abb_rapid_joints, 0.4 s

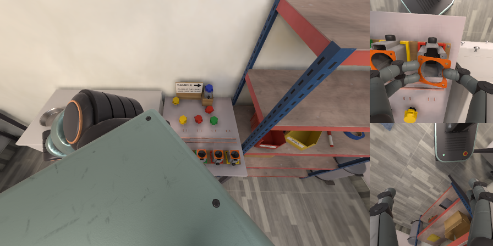R joints -46 9 138 6 -91 -83, 181 -255 99, 1 0 -100, 0 100 0, 126, tips 0 -75 146, 12 74 147, -12 74 147. L joints -46 37 132 25 -81 -16, 190 316 87, 0 0 -100, -77 64 0, 37, tips 0 28 130, 12 -27 130, -12 -27 130. Torso joints 927. Base. Head 51 57. Camera 93 55 795, 34 42 -84, 78 -63 0
T_ROB_R: MoveAbsJ [-45.5,9.2,137.7,6.3,-91.4,-83.2], vmax, fine, tool0;
T_ROB_R: g_MoveTo 126.1;
T_ROB_R: Set_thumb [0.0,-74.9,145.6];
T_ROB_R: Set_index [11.5,73.6,146.7];
T_ROB_R: Set_middle [-11.5,73.6,146.7];
T_ROB_L: MoveAbsJ [-46.1,36.9,132.5,25.0,-81.2,-15.7], vmax, fine, tool0;
T_ROB_L: g_MoveTo 37.0;
T_ROB_L: Set_thumb [0.0,27.6,129.6];
T_ROB_L: Set_index [11.5,-26.5,129.9];
T_ROB_L: Set_middle [-11.5,-26.5,129.9];
Set_torso [927.3];
Set_base [0.0,0.0,0.0];
Set_head [51.2,57.3];

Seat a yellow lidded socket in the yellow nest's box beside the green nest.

T_ROB_R: MoveAbsJ [-45.5,9.1,137.7,6.2,-91.5,-83.3], vmax, fine, tool0;
T_ROB_L: MoveAbsJ [-45.1,33.6,130.1,23.4,-80.9,-18.8], vmax, fine, tool0;
T_ROB_L: g_MoveTo 36.9;
T_ROB_L: Set_thumb [0.0,27.0,129.1];
T_ROB_L: Set_index [11.5,-26.6,129.9];
T_ROB_L: Set_middle [-11.5,-26.6,129.9];
Set_base [0.0,0.1,0.0];
Set_head [51.1,57.3];
